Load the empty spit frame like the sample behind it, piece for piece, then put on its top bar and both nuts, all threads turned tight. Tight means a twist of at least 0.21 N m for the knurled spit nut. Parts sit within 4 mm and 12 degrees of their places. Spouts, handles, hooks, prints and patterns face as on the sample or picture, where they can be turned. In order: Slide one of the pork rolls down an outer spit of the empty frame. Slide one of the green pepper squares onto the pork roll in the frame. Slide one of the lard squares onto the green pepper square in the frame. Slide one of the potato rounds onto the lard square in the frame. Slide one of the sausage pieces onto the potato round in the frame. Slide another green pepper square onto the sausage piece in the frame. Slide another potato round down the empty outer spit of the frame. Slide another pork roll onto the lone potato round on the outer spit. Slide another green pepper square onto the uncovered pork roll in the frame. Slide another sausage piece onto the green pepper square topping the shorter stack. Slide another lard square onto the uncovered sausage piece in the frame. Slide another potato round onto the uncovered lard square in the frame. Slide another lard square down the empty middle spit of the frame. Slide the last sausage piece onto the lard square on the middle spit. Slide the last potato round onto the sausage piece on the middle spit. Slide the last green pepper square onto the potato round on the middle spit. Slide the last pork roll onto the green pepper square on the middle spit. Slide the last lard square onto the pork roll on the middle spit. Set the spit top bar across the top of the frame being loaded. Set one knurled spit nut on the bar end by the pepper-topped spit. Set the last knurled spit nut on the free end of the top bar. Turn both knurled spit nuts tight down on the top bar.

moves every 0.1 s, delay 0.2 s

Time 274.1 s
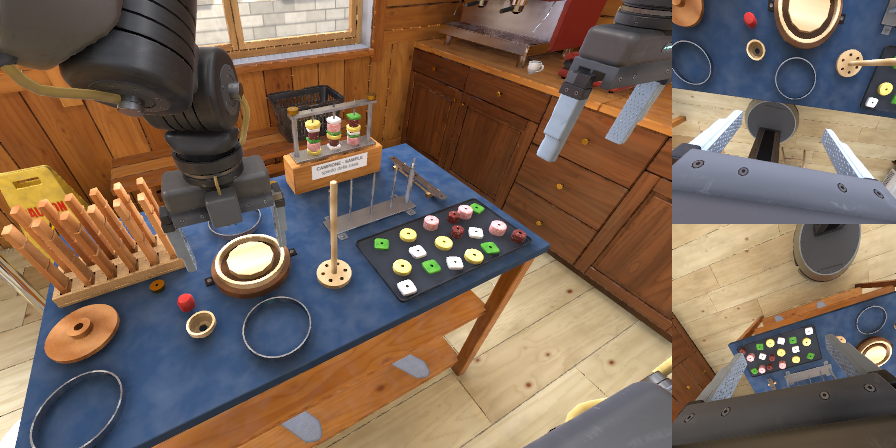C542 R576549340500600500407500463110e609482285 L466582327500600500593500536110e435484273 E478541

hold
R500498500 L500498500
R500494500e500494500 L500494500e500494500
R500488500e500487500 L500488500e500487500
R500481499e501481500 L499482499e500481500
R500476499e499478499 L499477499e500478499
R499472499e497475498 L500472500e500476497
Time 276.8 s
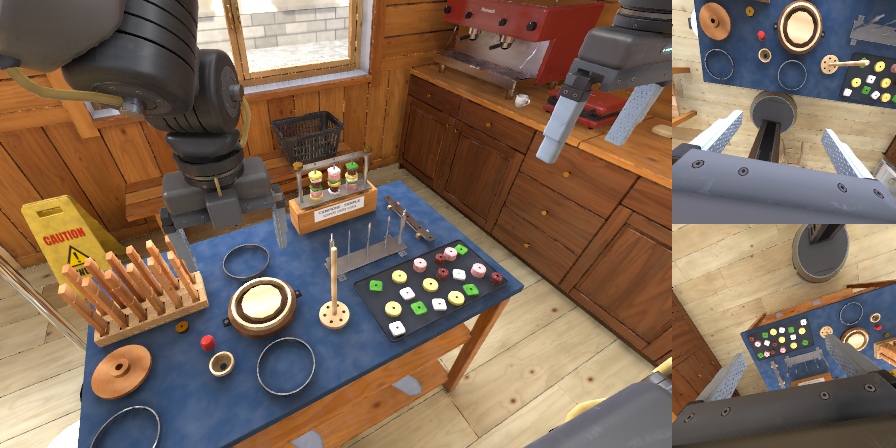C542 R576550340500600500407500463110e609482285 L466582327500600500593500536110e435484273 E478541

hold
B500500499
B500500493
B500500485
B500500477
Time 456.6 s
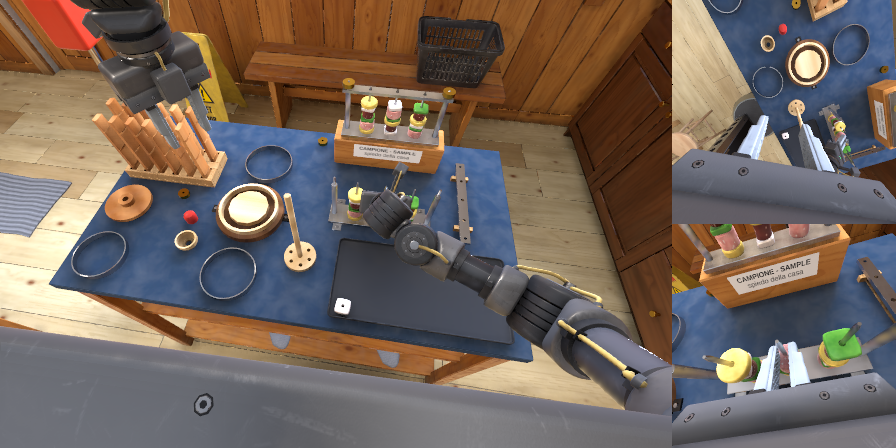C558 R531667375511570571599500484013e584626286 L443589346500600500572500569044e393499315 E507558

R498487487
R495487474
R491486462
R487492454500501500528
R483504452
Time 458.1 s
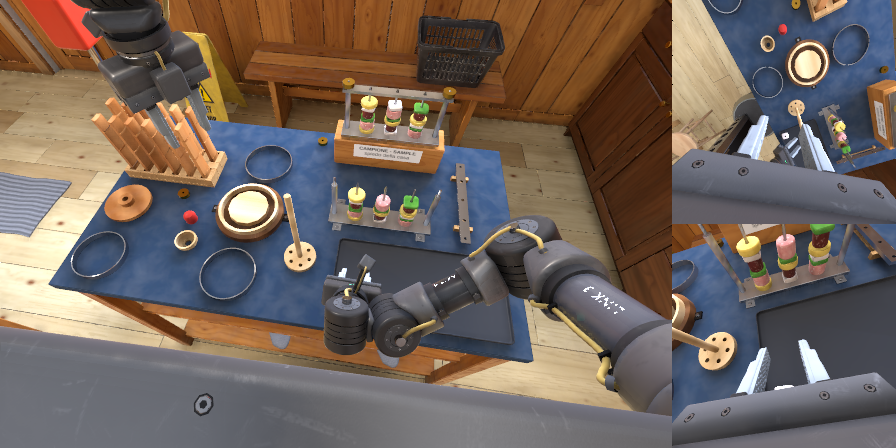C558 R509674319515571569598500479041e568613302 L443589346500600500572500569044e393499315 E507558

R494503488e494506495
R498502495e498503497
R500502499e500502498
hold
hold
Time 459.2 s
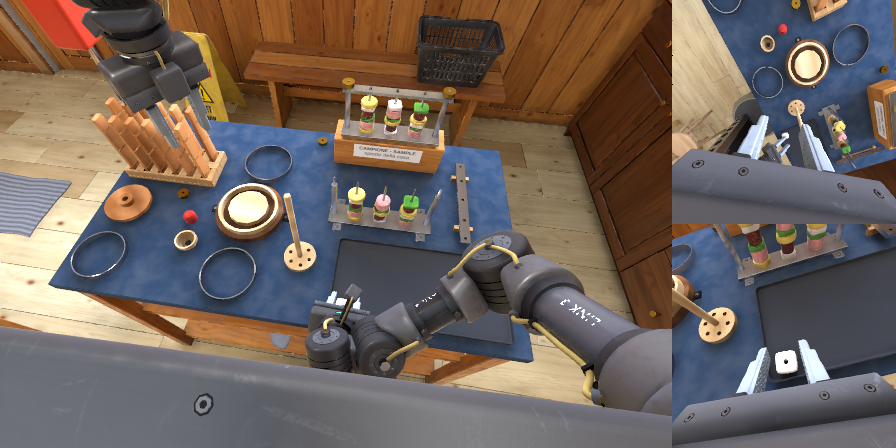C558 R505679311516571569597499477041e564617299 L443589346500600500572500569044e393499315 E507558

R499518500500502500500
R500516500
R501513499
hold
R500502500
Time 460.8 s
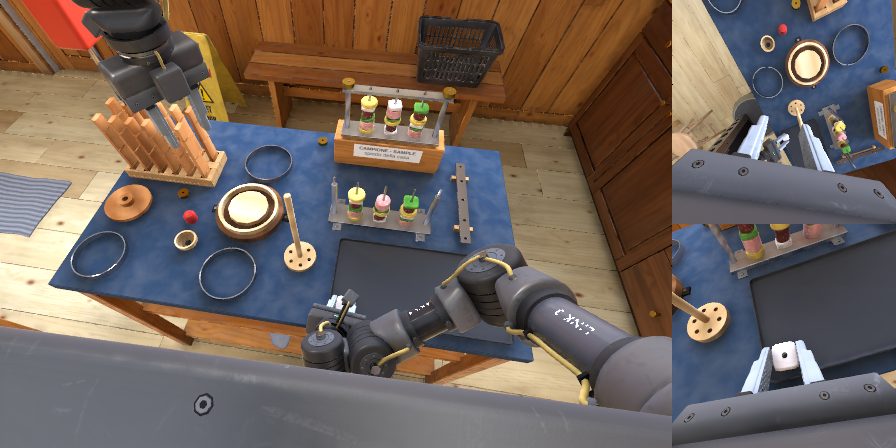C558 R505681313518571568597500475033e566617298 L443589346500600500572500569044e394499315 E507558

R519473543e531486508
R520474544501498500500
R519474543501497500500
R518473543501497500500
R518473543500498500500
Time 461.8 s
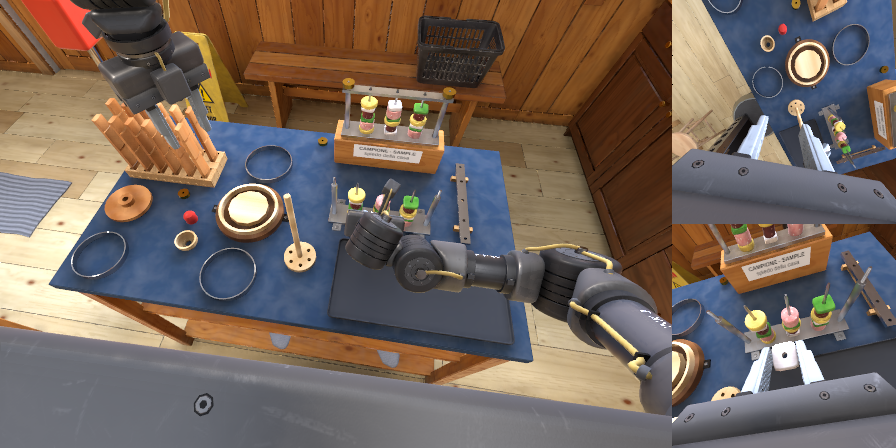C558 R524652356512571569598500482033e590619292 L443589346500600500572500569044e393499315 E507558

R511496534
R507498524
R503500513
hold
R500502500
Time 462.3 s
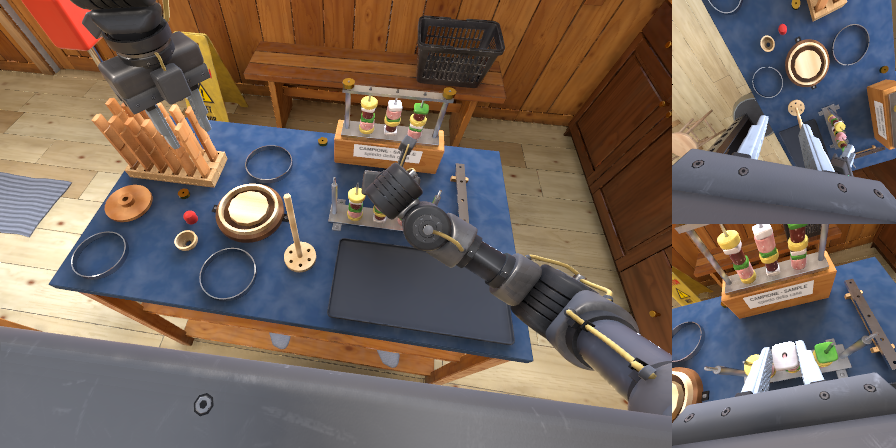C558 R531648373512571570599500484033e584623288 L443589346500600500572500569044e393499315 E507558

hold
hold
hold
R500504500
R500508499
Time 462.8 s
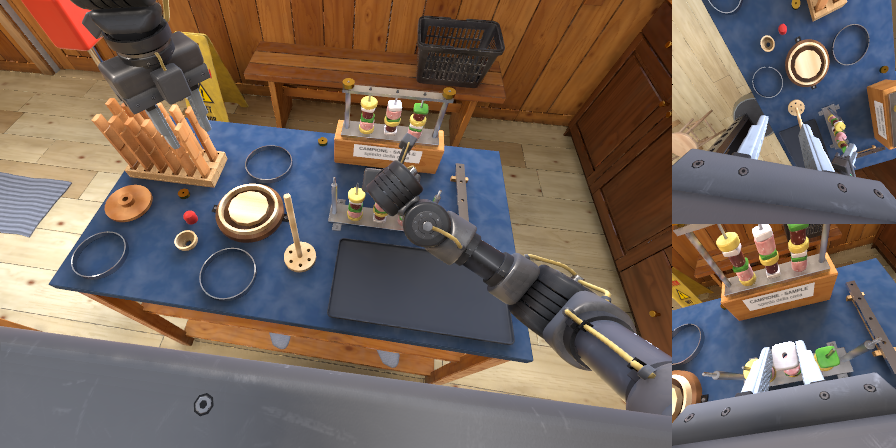C558 R531648374512571570599500484033e584623288 L443589346500600500572500569044e393499315 E507558

R500511499e498504496
R500511500
R500513500
R500515500
R501520500
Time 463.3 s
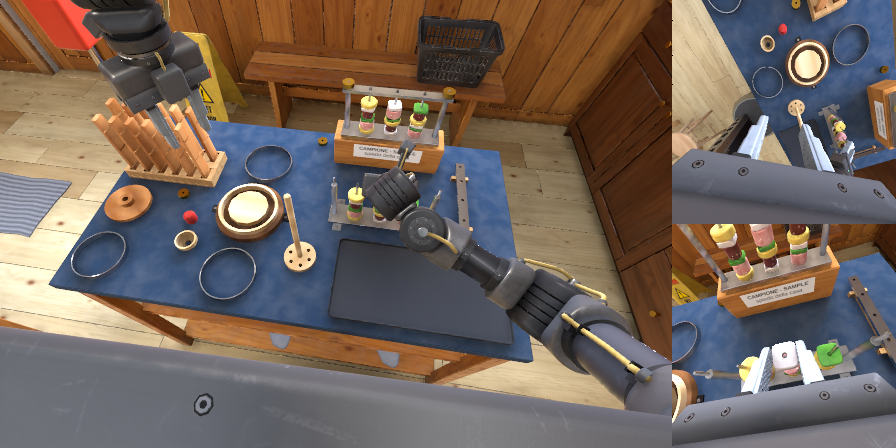C558 R531653374512570570599500484033e584625287 L443589346500600500572500569044e393499315 E507558

R501523500
R500525500
R500525500
R500520500
R500514499
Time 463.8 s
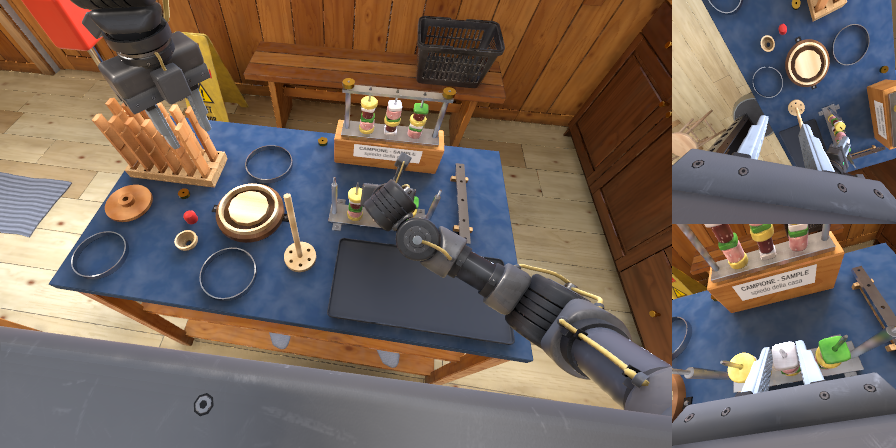C558 R531663374512570570599500484033e583626285 L443589346500600500572500569044e393499315 E507558

hold
R501505500
hold
hold
hold
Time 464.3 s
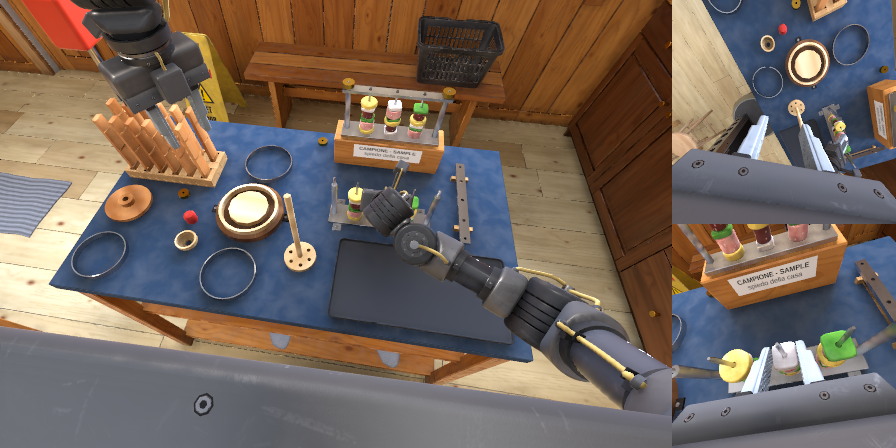C558 R532665374512570570599500484033e583627285 L443589346500600500572500569044e393499315 E507558

R500502500
R500499500499500500510
R500499500499500500508
hold
R500499499
R500498498
R499495491
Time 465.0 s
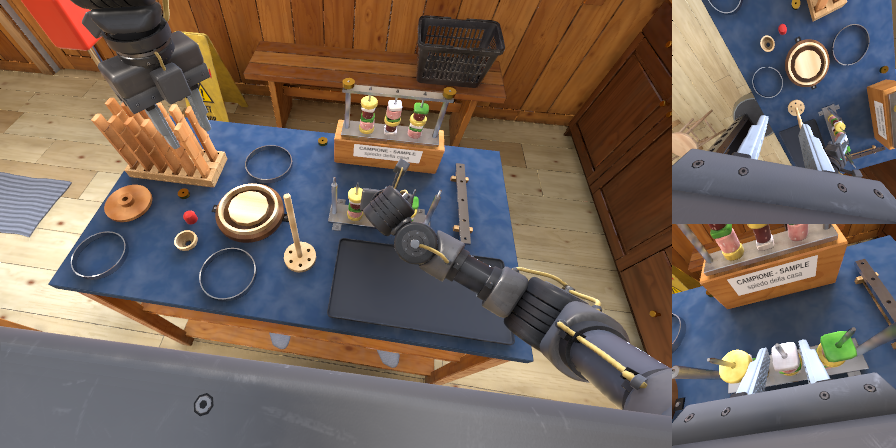C558 R531665374512571570599500484041e583627284 L443589346500600500572500569044e393499315 E507558

R497491482
R496486470
R495482465
R498478475
R503473492
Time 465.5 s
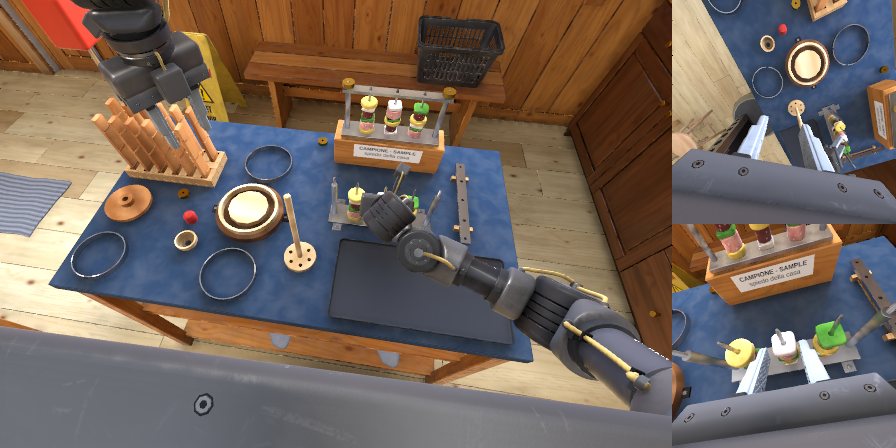C558 R530661365512571570599500484041e590623287 L443589346500600500572500569044e393499315 E507558

R514467506
R527464513
R541474518
R549486522
R553496523501500500500
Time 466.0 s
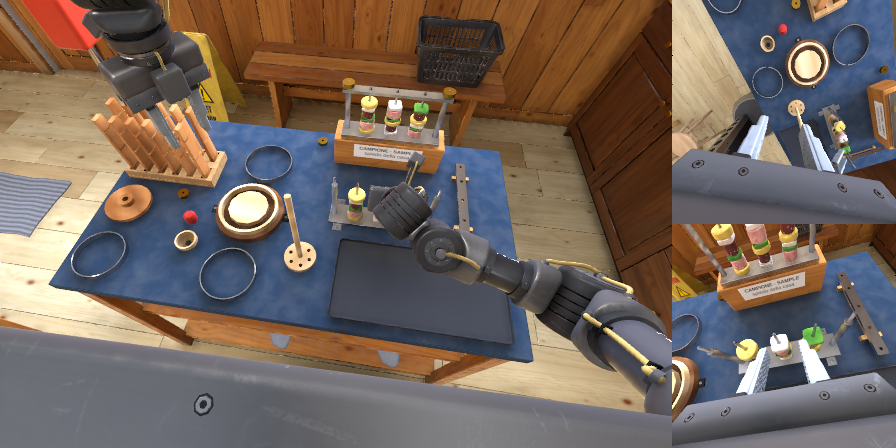C558 R537645364511571570599500484041e594624283 L443589346500600500572500569044e394499314 E507558

R554499524
R554501524e483516480
R554501524501501500500e488508492
R556501524e496501501
R554504523
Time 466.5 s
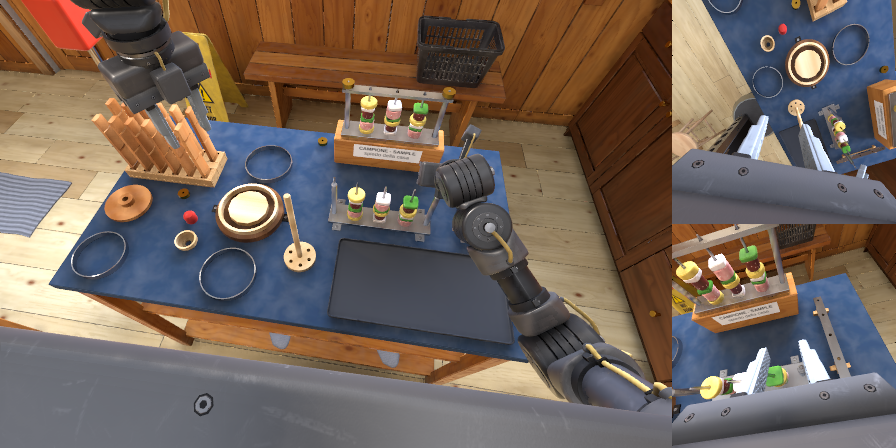C558 R565643376511571570599500484041e586634271 L443589346500600500572500569044e393499315 E507558

R550514521e513493507
R541527518e523491504
R528541512e523494497
R513551506e513499493
R504554501501500499500e505503492
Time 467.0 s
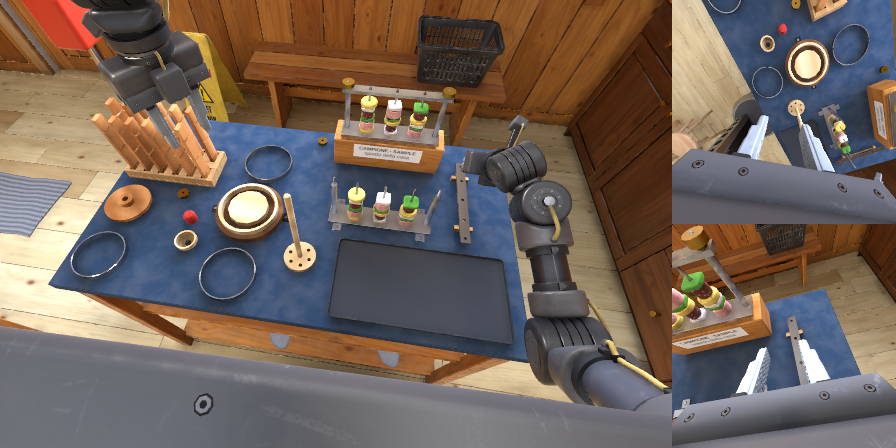C558 R590651386512570570599501483041e592631273 L443589346500600500572500569044e393499315 E507558

R500549500
R499535499
R499521499
R499511499
R499505500
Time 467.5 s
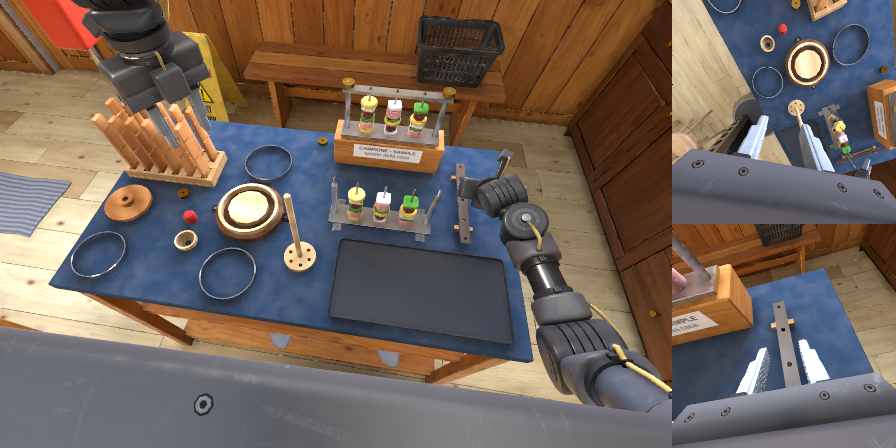C558 R592674387512570571599500483041e593632271 L443589346500600500572500569044e393499315 E507558

hold
hold
hold
R500507499
R500515498
R499521498
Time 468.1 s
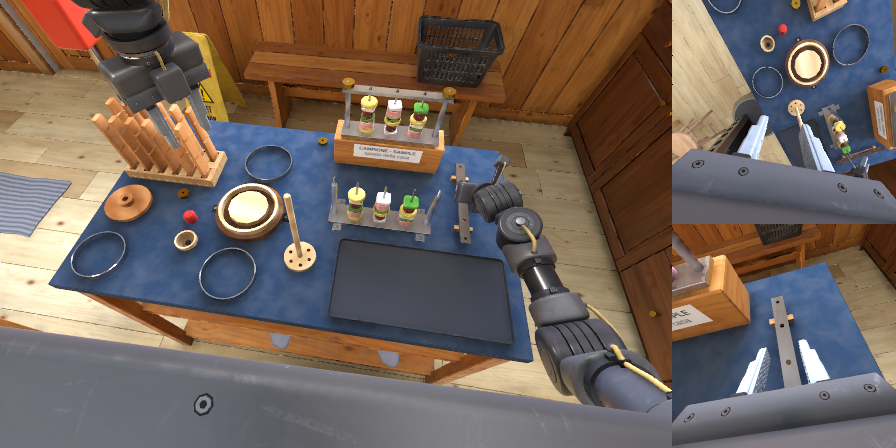C558 R592676387512570571599500483041e593632271 L443589346500600500572500569044e393499315 E507558

R499523499
R500519499
R500513500500500500471e495501501
R500506500e495501501
hold
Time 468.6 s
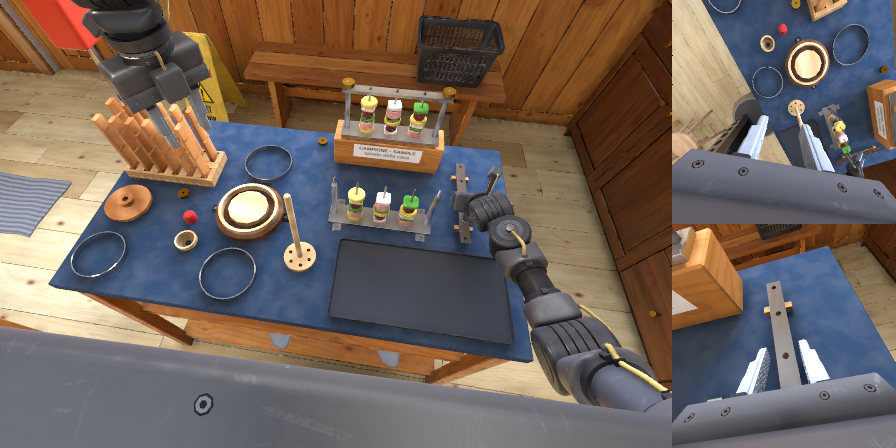C558 R592686386512570571599500483041e591632272 L443589346500600500572500569044e393499315 E507558

hold
R500498499
R500488499
R500475500500499500500
R500458501500494500500
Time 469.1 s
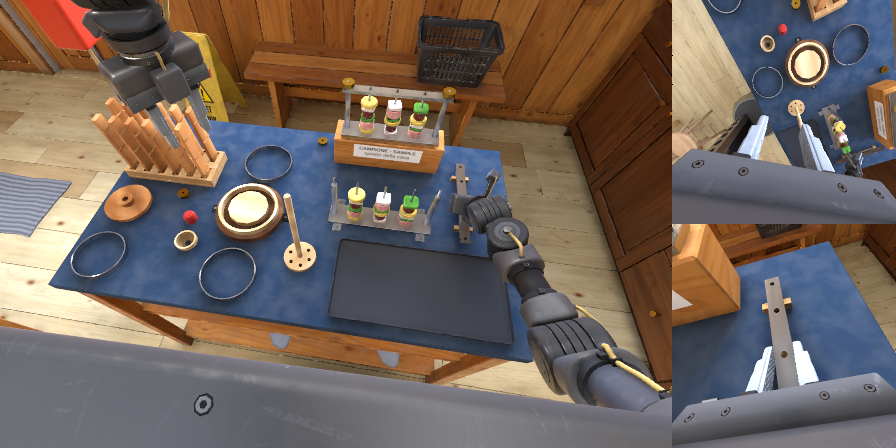C558 R592686386512570570599500483026e591632271 L443589346500600500572500569044e393499314 E507558

R500446500501490500500e514496498
R500439500501487500500e512494503
R498439500501486500500e509491510
R496439499501483500500e508487518
R490444497500480500500e505483524
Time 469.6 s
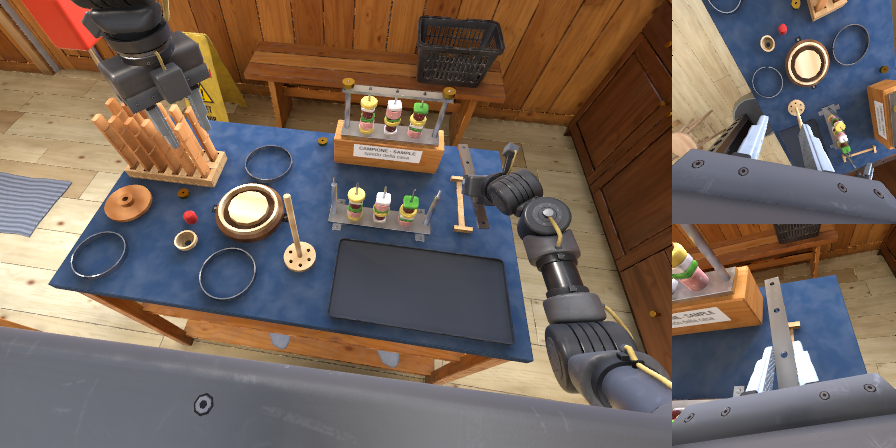C558 R591660386499570571600500501026e597630272 L443589346500600500572500569044e393499315 E507558

R478455492500477500500
R466469487500475500500
R458484482500473500500e513486512
R453492480501472501500e521484507
R451497478500472501500e523483506
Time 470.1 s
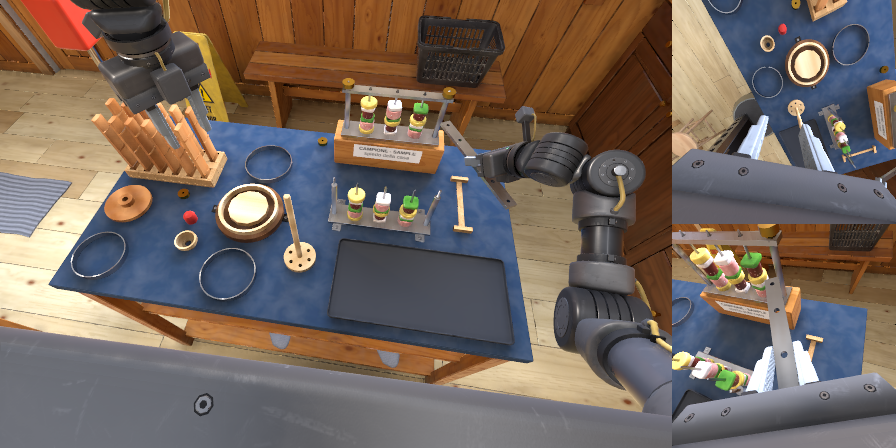C558 R578641382471570565591499541026e600622282 L443589346500600500572500569044e393499314 E507558

R450499478500472501500e520481509
R450499478500472500500e517479512
R450499478500473500500e512477516
R450498478499473501500e508475519
R451498477499472501500e503474523
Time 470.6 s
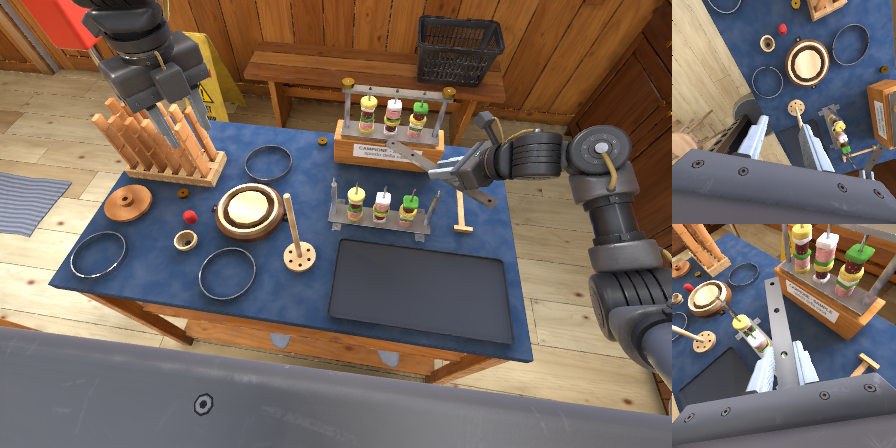C558 R552641371444570544561499579026e609612287 L443589346500600500572500569044e393499314 E507558

R454498478500473501500e498473525
R457498480500475500500e495473525
R467497486500482500500e495476521
R479496490500488500500e496482515
R490497495500494501500e498490507
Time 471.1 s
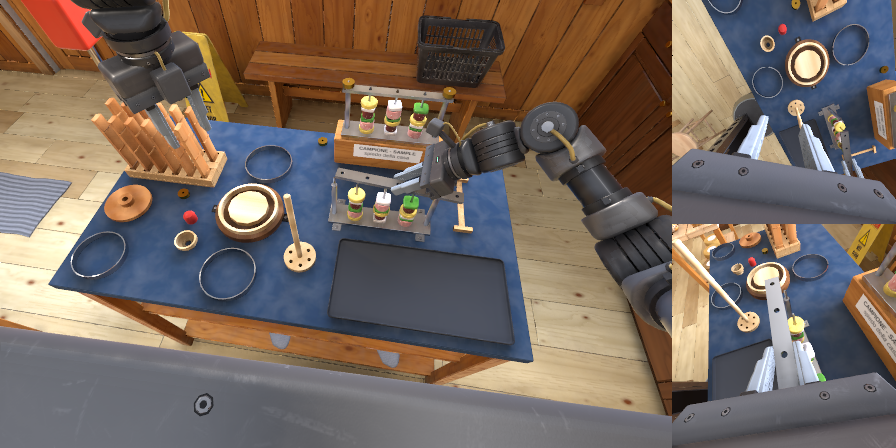C558 R530640361430570515522500598026e608599299 L443589346500600500572500569044e393499314 E507558

hold
R500500499
hold
R500500500
hold
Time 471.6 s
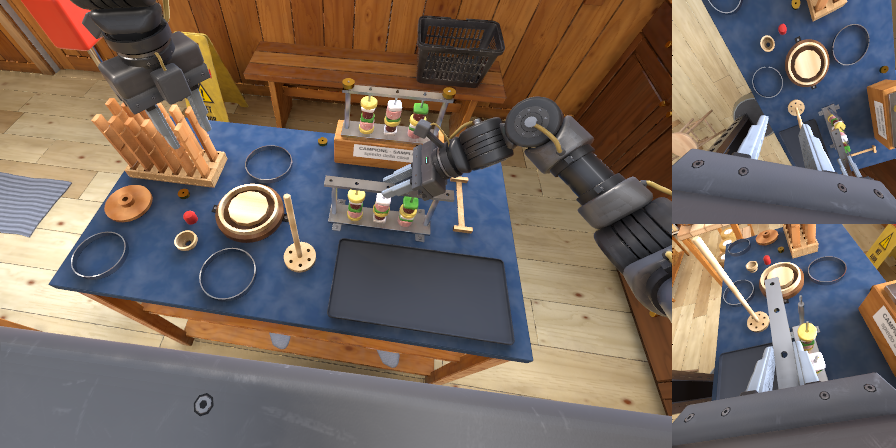C558 R527641360429570512517500599026e607597301 L443589346500600500572500569044e393499315 E507558

hold
hold
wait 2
R502505510
R503512520
R504516526
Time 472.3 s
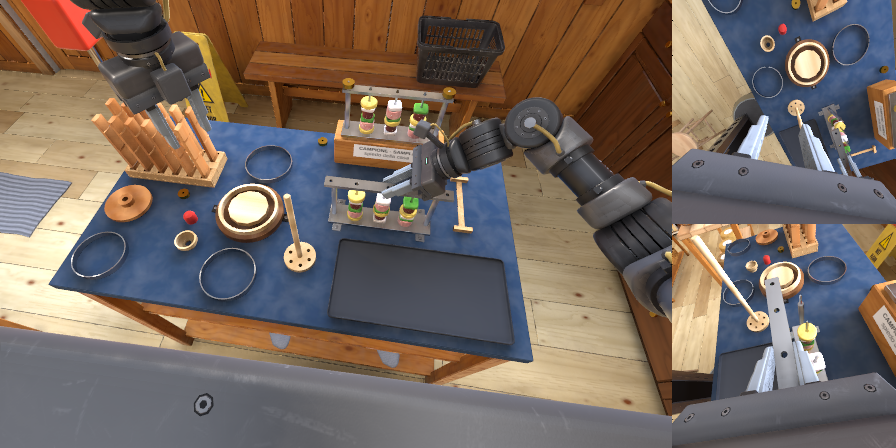C558 R527641361429570512516500599026e607597301 L443589346500600500572500569044e393499315 E507558

R504515525
R504510518
R502505510
R501503503
R500502500
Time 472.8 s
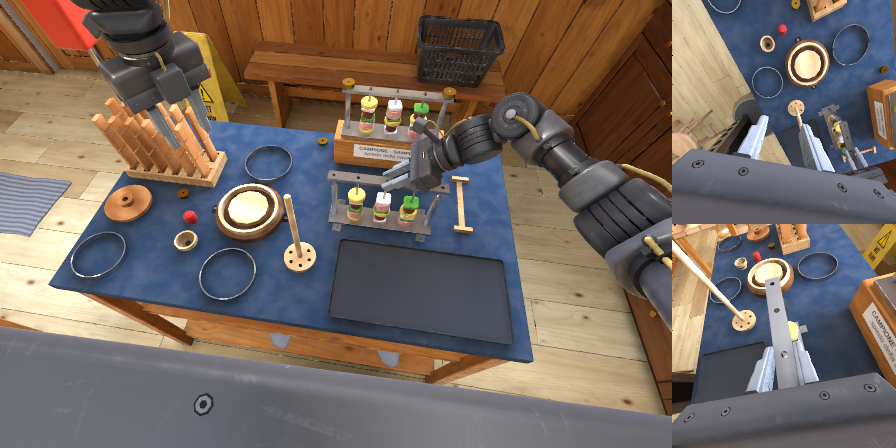C558 R529648372429570511516501599026e599593307 L443589346500600500572500569044e393499314 E507558

R500503499
R500504499
R501504500
R501504500
hold
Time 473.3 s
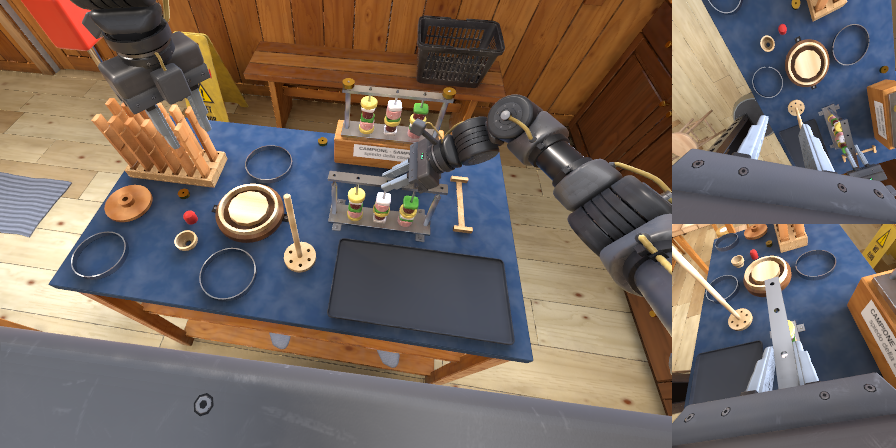C558 R529651372429570512517500599026e598594307 L443589346500600500572500569044e393499315 E507558

hold
hold
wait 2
R500502499
R500505499
R500508499
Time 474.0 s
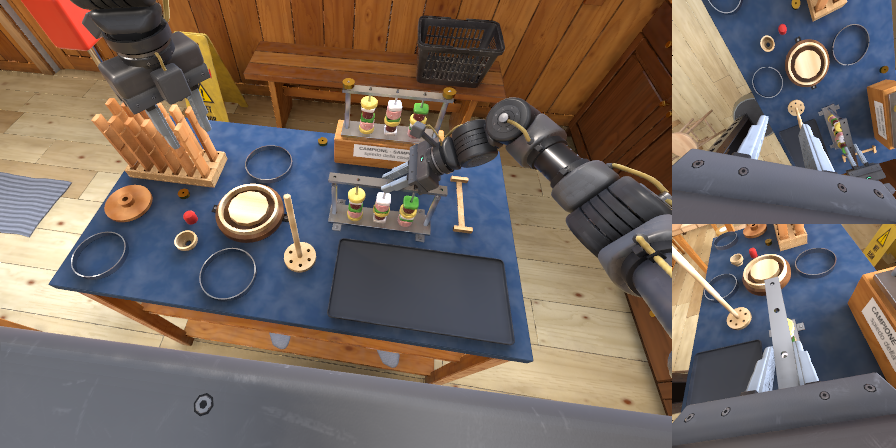C558 R530652372429570512517500599026e598594307 L443589346500600500572500569044e393499315 E507558

R500509500
R500508499
R500506499
hold
hold
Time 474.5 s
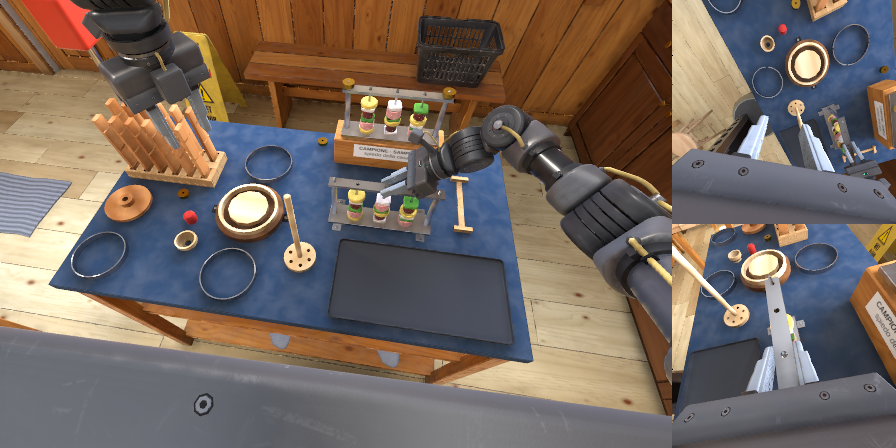C558 R529657372429570512517500599026e597596307 L443589346500600500572500569044e393499314 E507558

hold
hold
R500501500500500500516
hold
hold
hold
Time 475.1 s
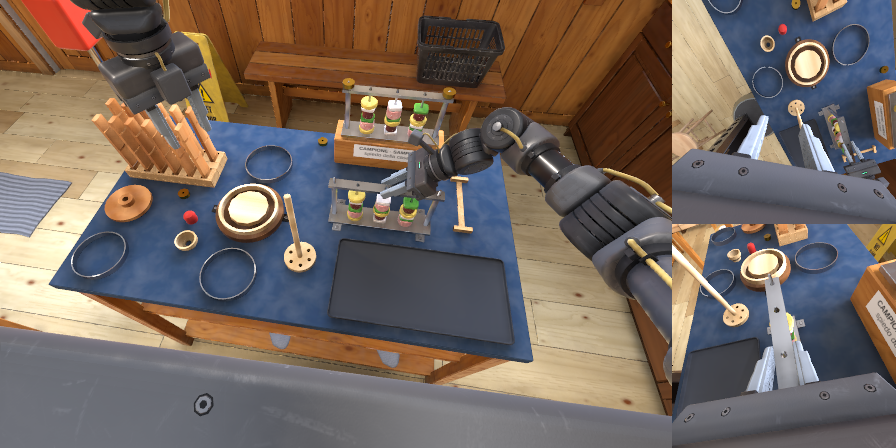C558 R530657372429570512517500599035e597596307 L443589346500600500572500569044e393499315 E507558

R500497500
R500492500
R500484500
R500476500
R504476499499499497503
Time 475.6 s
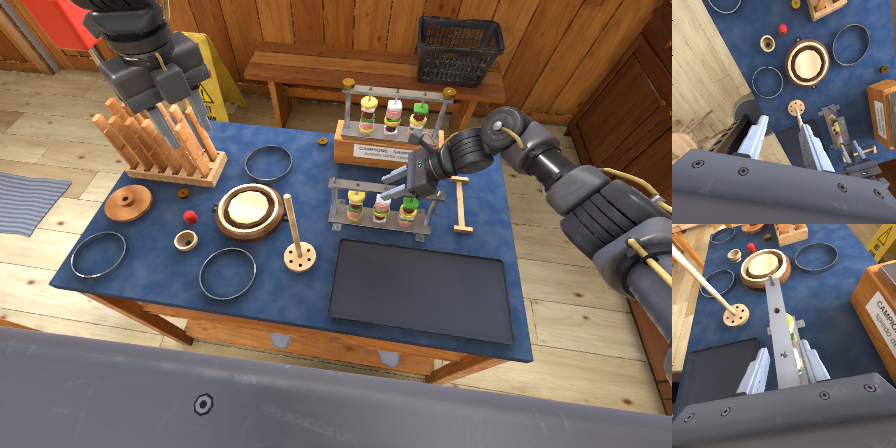C558 R529655372429570512517500599042e598595307 L443589346500600500572500569044e393499315 E507558

R512485497499496491500
R523490496498493484500e504464515
R535491494498489476500e502447520
R544488494499487470500e497439521
R547487493500487467500e491440519
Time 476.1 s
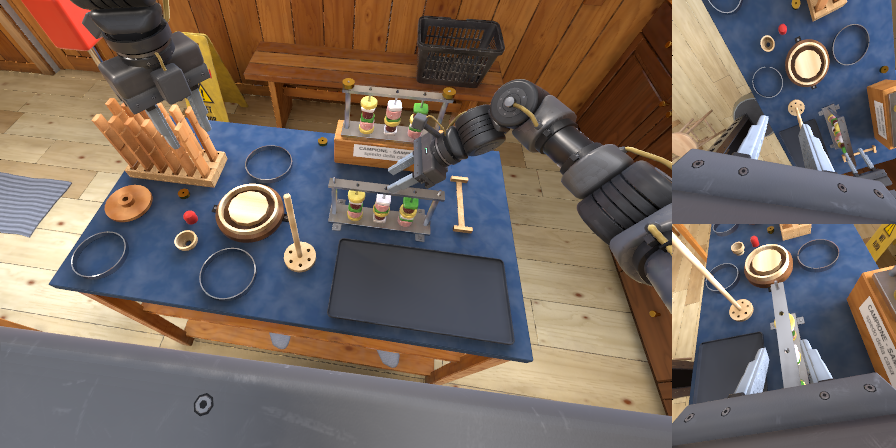C558 R536646371441580506510500600045e600580313 L443589346500600500572500569044e393499315 E507558

R544487493501488469500e490446513
R541487494502489472500e489453511
R533490495502491477500e489465507
R522493497501493484500e491477504
R512497498500496491500e494488502 Le500501500
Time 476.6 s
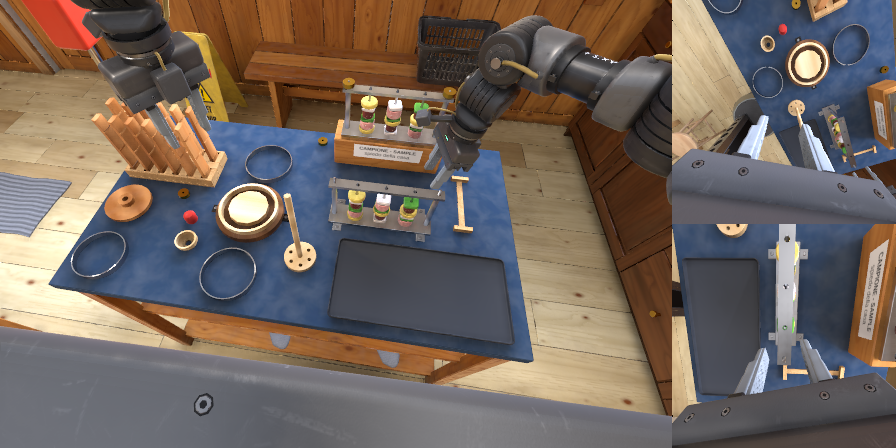C558 R558640368489599499488499599045e597555319 L443589346500600500572500569044e394499315 E507558

R505499499e496495502
hold
R500502499500500500500
hold
hold
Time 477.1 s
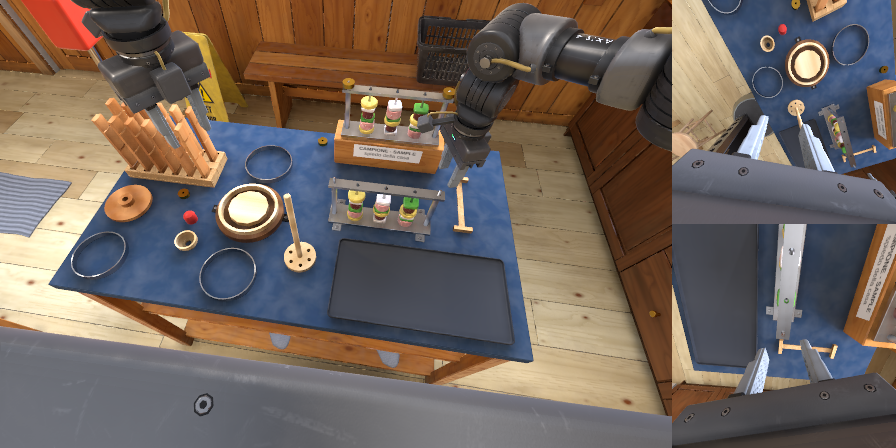C558 R563639367500600499483501599045e595551320 L443589346500600500572500569044e393499315 E507558

hold
B500500494
B500500483
B500500470
R503500499 L503499500 B500500460
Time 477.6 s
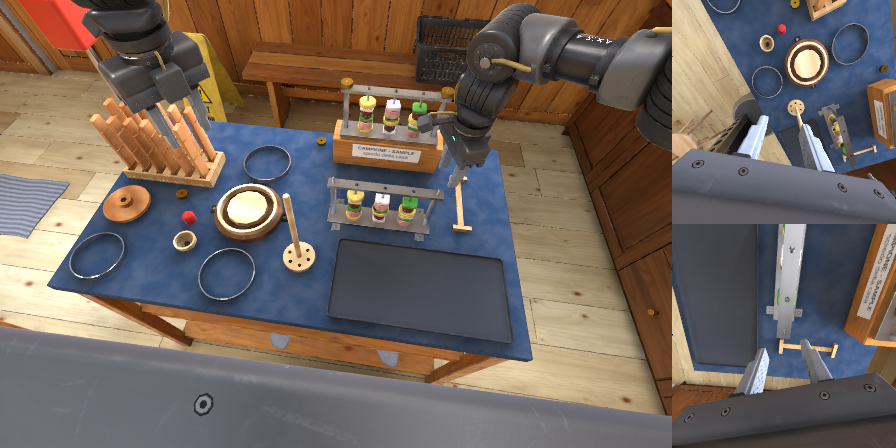C558 R563638367500600500483500599045e596551320 L443589346500600500572500569044e394499315 E507558

L504499500 B500500450
B500500441
R501500499 B500500434
L501500500 B500500429
B500500425
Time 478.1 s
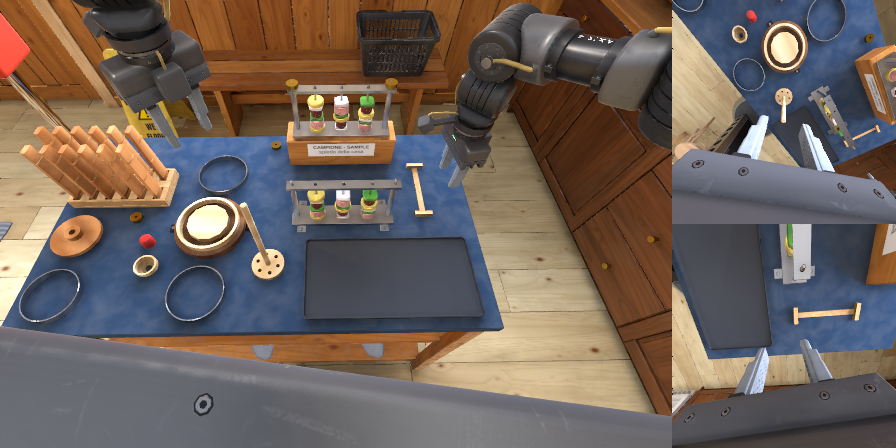C558 R563639367500600500483500599045e595551319 L444589346500600500572500569044e394499315 E507558

R501500500 B500500423
B500500424
B500500425
B500500430
B500500436
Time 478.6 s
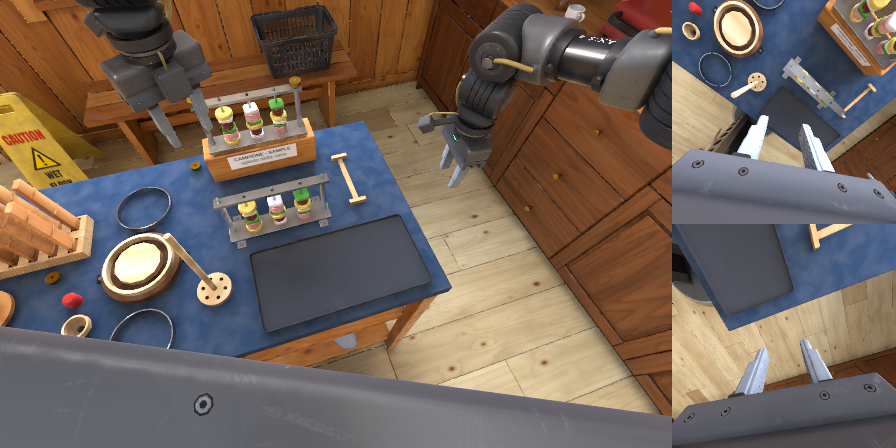C558 R563639367500600500483500599045e595551319 L444589346500600500572500569044e394499315 E507558

B500500443
L499500499 B500500453
L498500499 B500500463
R498499500 B500500474
B500500486
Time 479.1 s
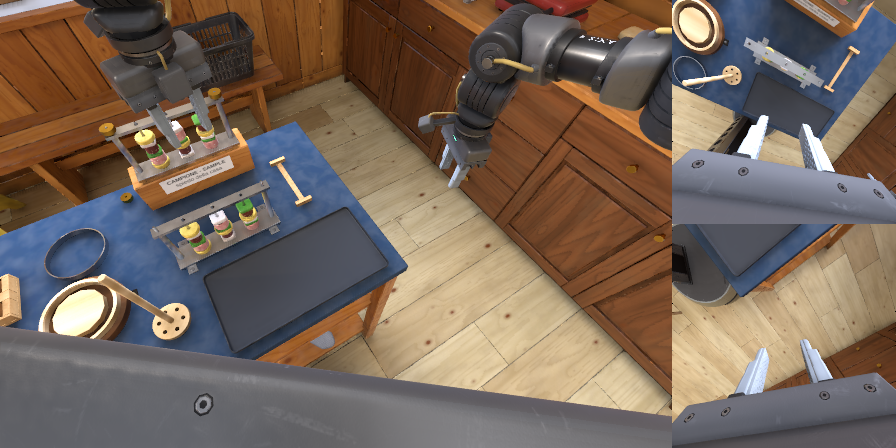C558 R563639367500600500483500599045e595551319 L444589346500600500572500569044e393499315 E507558

R497499500 L497500499
hold
hold
R500500500
hold
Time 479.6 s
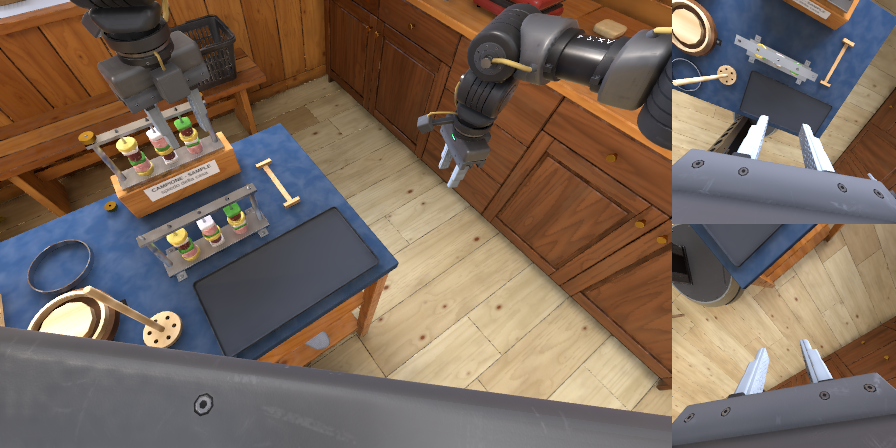C558 R563638367500600500483500599045e595551320 L443589346500600500572500569044e393499315 E507558

hold
hold
hold
L491506497499495499500
L481513494498490497500
